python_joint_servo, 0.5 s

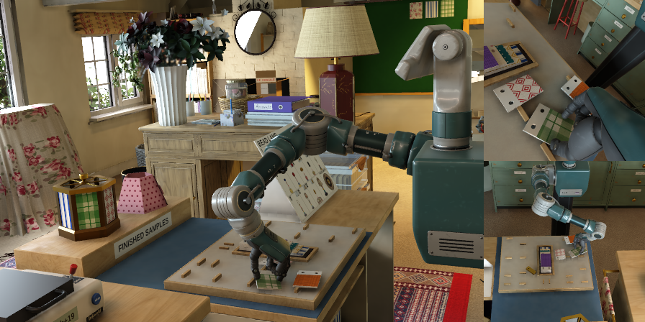R joints 103 3 -113 85 -60 97 53, 446 38 42, 24 -14 -96, -88 -45 -16, 23, tips 16 21 125, 15 73 125, 6 43 67, -10 40 59, -21 40 53. Torso joints 559. Camera -43 1227 597, 40 -89 -21, -91 -40 -6
arm.servo_j([1.804, 0.050, -1.973, 1.484, -1.049, 1.690, 0.930])
arm.gripper.move(0.023)
arm.move_thumb(0.016, 0.021, 0.125)
arm.move_index(0.015, 0.073, 0.125)
arm.move_middle(0.006, 0.043, 0.067)
arm.move_ring(-0.010, 0.040, 0.059)
arm.move_little(-0.021, 0.040, 0.053)
torso.move(0.559)

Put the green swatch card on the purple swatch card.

arm.servo_j([1.885, 0.104, -1.930, 1.527, -1.039, 1.794, 0.815])
arm.gripper.move(0.007)
arm.move_thumb(0.016, 0.032, 0.123)
arm.move_index(0.016, 0.062, 0.123)
arm.move_middle(0.006, 0.045, 0.063)
arm.move_ring(-0.010, 0.042, 0.056)
arm.move_little(-0.021, 0.041, 0.051)
